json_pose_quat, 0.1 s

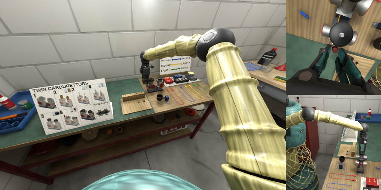R 916 23 123, 1 -1 -100, -94 -33 -1, 25. Camera 136 4 591, 77 4 -63, 6 -100 0
{"arm": {"position": [0.916, 0.023, 0.123], "rotation": [0.000, -0.815, 0.579, -0.008], "gripper": 0.025}}

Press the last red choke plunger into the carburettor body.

{"arm": {"position": [0.916, 0.023, 0.151], "rotation": [0.003, -0.815, 0.580, -0.003], "gripper": 0.065}}
